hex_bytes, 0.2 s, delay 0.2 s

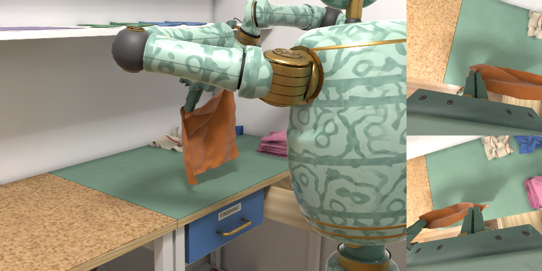R 81 188 1466, -34 89 30, 65 -1 76, 2. L -37 249 1323, -35 89 29, 65 1 76, 2. Base. Camera 1312, 0 24 97, 100 0 0

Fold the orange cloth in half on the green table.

800800800800800800F6F800800800800800800FFF800800800
